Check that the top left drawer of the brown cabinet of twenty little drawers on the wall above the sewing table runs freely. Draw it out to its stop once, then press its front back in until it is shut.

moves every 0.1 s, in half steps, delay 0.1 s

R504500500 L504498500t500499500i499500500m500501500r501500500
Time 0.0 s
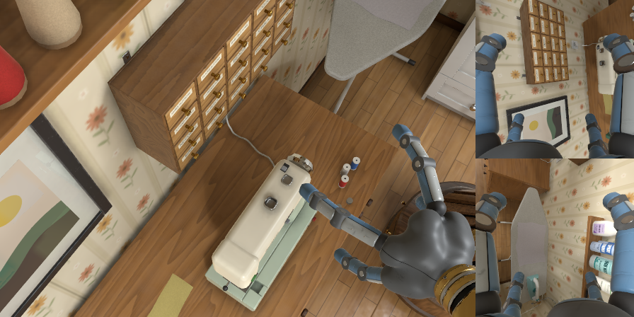C565 R695669530433574499472477593195t500390679i609500679m500609679r391500679e799701511 L548667307468554578590543507195t500610679i610500679m500390679r390500679e647699260

L497504506503498501500t500494500i494500500m500506500r506500500
L484516518506494499500t500488500i488500500m500512500r512500500
L471528530512488498500t500489500i488500500m500512500r512500500
L460538540518482499500t500491500i489500500m500511500r511500500
L452546546520480498500t500494500i489500500m500511500r511500500e501558568
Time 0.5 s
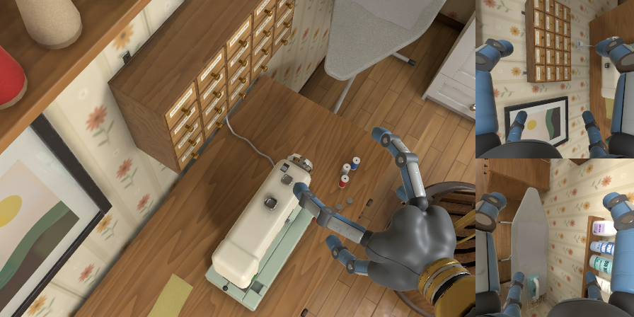C565 R695669530433574499472477593195t500390679i609500679m500609679r391500679e799701511 L539674315460546579589540521170t500595679i594500679m500406679r406500679e647705267

L448548551521478497500t500495500i489500500m500511500r511500500e498562581
L445552555522476499500t500495500i489500500m500511500r511500500e505558577
L445552555522476499500t500493500i489500500m500511500r511500500
L446552552522476499500t500492500i489500500m500511500r511500500
L446552552522476499500t500491500i488500500m500512500r512500500
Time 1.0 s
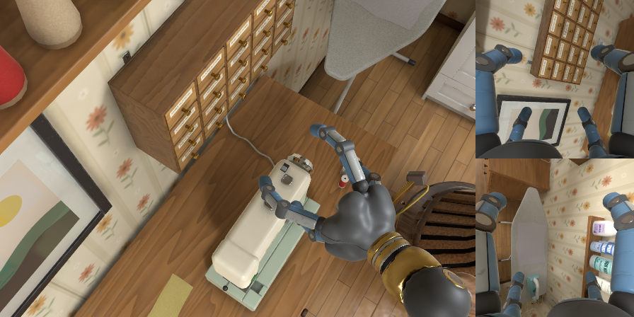C565 R695669530433574499472477593195t500390679i609500679m500609679r391500679e799701511 L522688330445531578583530546142t500585679i577500679m500423679r423500679e649720286

R504498498 L445552553522476499500t500491500i488500500m500512500r512500500
L443552554522476499500t500491500i488500500m500512500r512500500
L443552554524476498500t500491500i488500500m500512500r512500500e514528556
L443552554524474498500t500491500i488500500m500512500r512500500e514524551
L445552553522474499500t500490500i488500500m500512500r512500500
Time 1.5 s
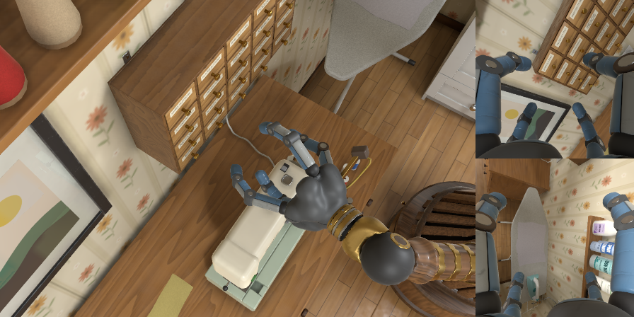C565 R695669530433574499472477593195t500390679i609500679m500609679r391500679e799701511 L507701343431517571573517566113t500572679i561500679m500439679r439500679e651728302

L445552555522476499500t500488500i488500500m500512500r512500500
L450550550521476497500t500488500i487500500m500513500r513500500
L455544543520478498500t500488500i487500500m500513500r513500500
L464532533516482500500t500487500i487500500m500513500r513500500
L474524523512486500500t500487500i488500500m500512500r512500500
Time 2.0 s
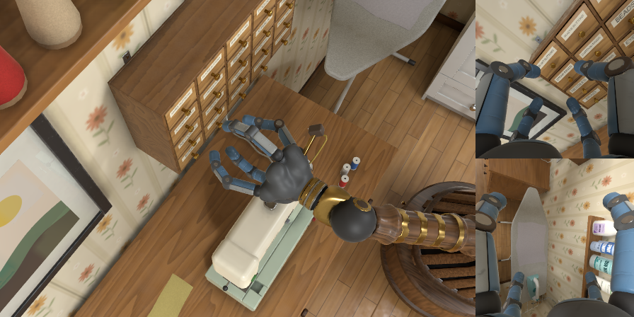C565 R695669531433574498472477593195t500390679i609500679m500609679r391500679e799701511 L492714357419506558558501581071t500551679i540500679m500460679r460500679e651731313

L486514512t500487500i494500500m500506500r506500500
L496504502502496499500t500487500i495500500m500505500r505500500
Lt500497499i495500498m500506498r506500498
Lt500491496i483500493m500517493r517500493
Lt500495500i499500500m500501500r501500500
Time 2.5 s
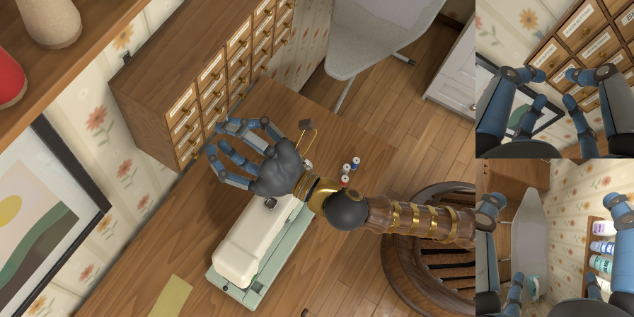C565 R695669530433574499472477593195t500390679i609500679m500609679r391500679e799701511 L490716358417505556556500583048t500538678i530500677m500470677r470500677e651731314

Lt500492498i493500497m500507497r507500497
Lt500503502i508500503m500492503r492500503
L503496496t500500501i502500501m500498501r498500501
Lt500501502i507500503m500493503r493500503
hold
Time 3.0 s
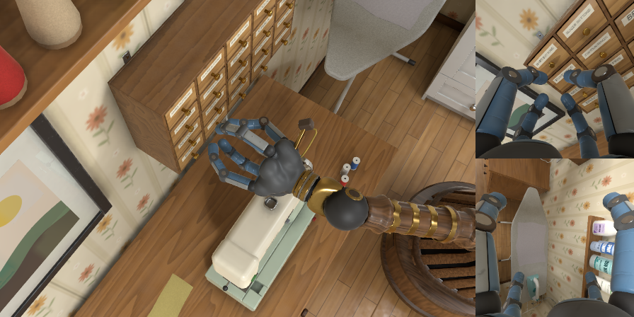C565 R695669531433574498472477593195t500390679i609500679m500609679r391500679e799701511 L490715358417506556556500583045t500533679i532500678m500469678r469500678e651731314

Li503500501
hold
L498498501t500496500i497500500m500503500r504500500
L484496513t500494500i495500500m500505500r505500500
L469494523t500494500i495500500m500505500r505500500
L456492533t500499499i499500499m500501499r502500499e451476490
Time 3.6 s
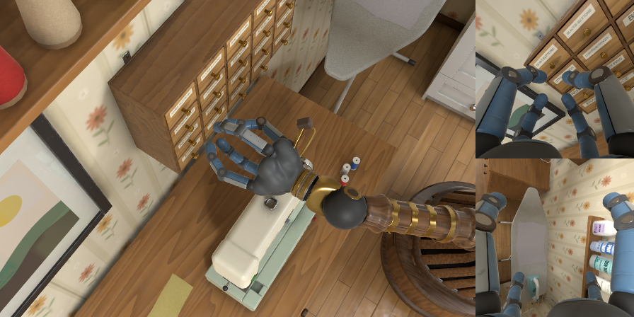C565 R695669530433574499472477593195t500390679i609500679m500609679r391500679e799701511 L488715360417505556556500583039t500529679i530500679m500470679r470500679e647729314

L448492538t500494497i492500496m500509496r509500496e443470492
L450494534t500499500i498500500m500502500r502500500e447472499
L460494531e454474502
L470494521
L480496513
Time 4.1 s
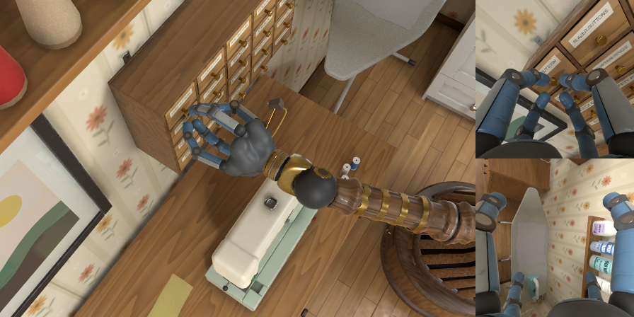C565 R695669531433574498472477593195t500390679i609500679m500609679r391500679e799701511 L474714370418505556556500583033t500526679i527500678m500474678r474500679e634722313

L489498508
L495498503
hold
L498500501
hold
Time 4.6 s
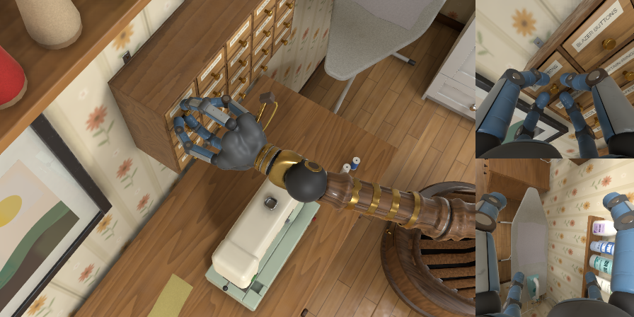C565 R695669530433574499472477593195t500390679i609500679m500609679r391500679e799701511 L472713371417505556556500583033t500526679i526500678m500473679r474500679e632721314

Li501499501
Lt500496500i498499501m500503500r503500500
Lt500495500i497500501m500505500r505500500
Lt500495500i496500501
Lt500495500i496500501m500505500r505500500
Lt500495500i496500500m500505500r505500500
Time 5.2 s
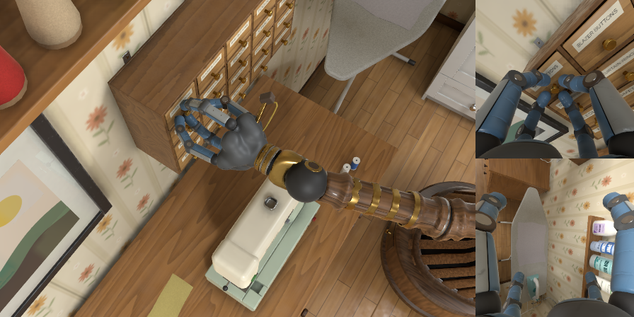C565 R695669530433574499472477593195t500390679i609500679m500609679r391500679e799701511 L472713371417505556556500583023t500521679i522500679m500478679r478500679e632721314

Lt500495500i496500500m500505500r505500500
Lt500494500i496500500m500505500r506500500
Lt500499500i496500501m500505500r506500500
Li496500501m500503500r506500500
Lt500498499i499500500m500502499r502500499
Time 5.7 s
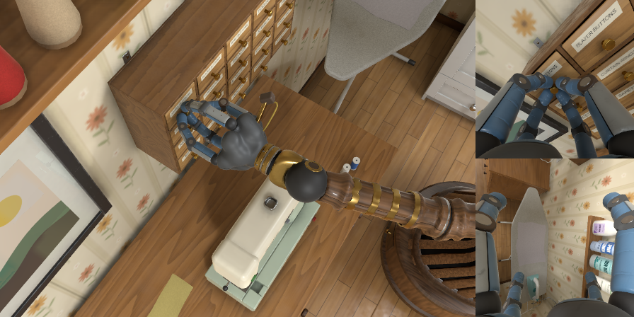C565 R695669530433574499472477593195t500390679i609500679m500609679r391500679e799701511 L472713371417505556556500583013t500516680i517501679m500483680r484500680e632721314

L496500502t500490495i492499495m500509494r511500493
Lt500485492i484499489m500517489r519500487
Lt500483490i479499486m500522486r524500484
Li480500488r522500486
hold
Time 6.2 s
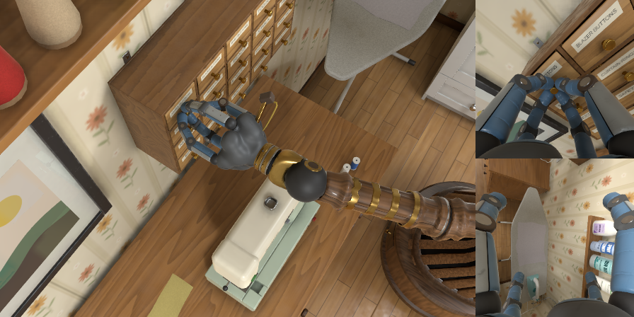C565 R695669531433574498472477593195t500390679i609500679m500609679r391500679e799701511 L472713371417505556556500583010t500514678i516500678m500484678r486500679e632721314

hold
L504498495
L512498489
L524498482
L534498475
L543498470
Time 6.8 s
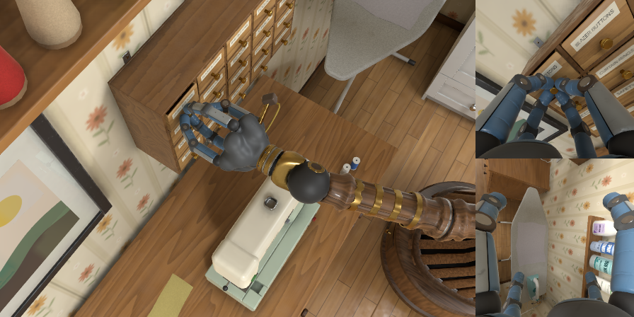C565 R695669531433574498472477593195t500390679i609500679m500609679r391500679e799701511 L475713369417506556556500583010t500514678i516500678m500484678r486500679e637724313

L545498466
L545498466
L544498467
L539500472e533514498
L532498476e528512496
